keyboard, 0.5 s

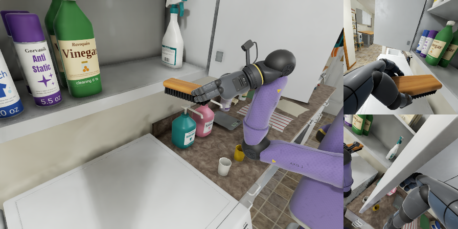R 504 5 607, 0 100 0, -68 0 73, 83, tips 17 -11 104, 26 92 107, 7 92 107. L 98 217 489, -65 59 48, 60 0 80, 43, tips 17 -12 106, 26 -71 106, 7 -71 106. Camera 1670, 3 52 86, 100 -5 0

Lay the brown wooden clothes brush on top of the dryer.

R> a1 L> a4 f117 s14 x15
